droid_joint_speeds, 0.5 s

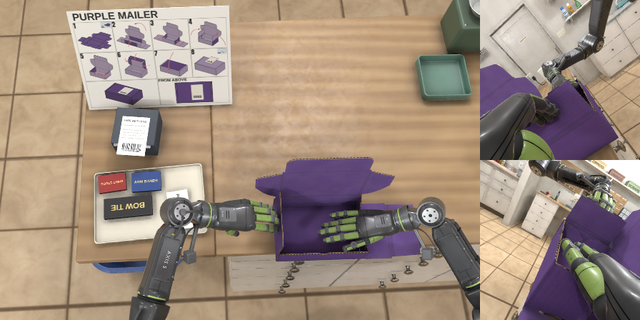R joints 35 27 -33 87 95 -78 -55, 446 -60 906, -14 39 -91, 8 92 38, 29, tips 54 105 74, 27 144 97, 4 154 102, -17 140 103, -40 123 85. L joints 52 51 -44 81 -54 80 106, 474 202 1003, -2 -44 -90, 4 89 -45, 93, tips 15 7 124, 21 -101 125, 4 -102 125, -12 -101 122, -28 -101 104. Torso joints 453. Base. Camera 157 265 2286, 37 -3 -93, -7 -100 0

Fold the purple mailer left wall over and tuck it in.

[0.00, 0.00, 0.00, 0.00, 0.00, 0.00, 0.00, 0.69, 0.004, -0.002, 0.001, 0.000, 0.000, 0.000, 0.000, 0.000, 0.000, 0.000, 0.000, 0.000, 0.000, 0.000, 0.000, -0.26, -0.15, 0.14, -0.10, 0.31, -0.09, -0.27, 0.30, 0.000, -0.041, 0.001, 0.000, 0.026, 0.002, 0.000, 0.017, -0.001, -0.002, 0.022, 0.000, 0.002, 0.021, 0.010, 0.000, 0.000, 0.000, 0.000]
